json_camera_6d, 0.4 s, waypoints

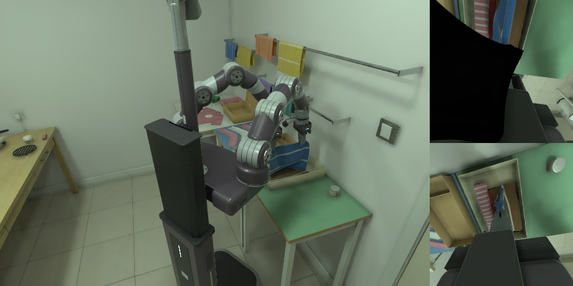R 472 -6 1361, 18 83 53, 24 49 -84, 2. L 303 25 1324, 10 86 50, 25 47 -85, 2. Base. Camera 927, -6 -86 -50
{"right": {"position": [0.472, -0.006, 1.361], "rotation": [0.953, -0.282, 0.111, 0.242, 0.489, -0.838], "gripper": 0.002}, "left": {"position": [0.303, 0.025, 1.324], "rotation": [0.963, -0.215, 0.165, 0.250, 0.468, -0.847], "gripper": 0.002}, "base": [0.000, 0.000, 0.000]}

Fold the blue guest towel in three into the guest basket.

{"right": {"position": [0.482, 0.021, 1.355], "rotation": [0.956, -0.269, 0.118, 0.241, 0.488, -0.839], "gripper": 0.003}, "left": {"position": [0.312, 0.052, 1.317], "rotation": [0.962, -0.216, 0.165, 0.251, 0.466, -0.848], "gripper": 0.003}, "base": [0.000, 0.000, 0.000]}
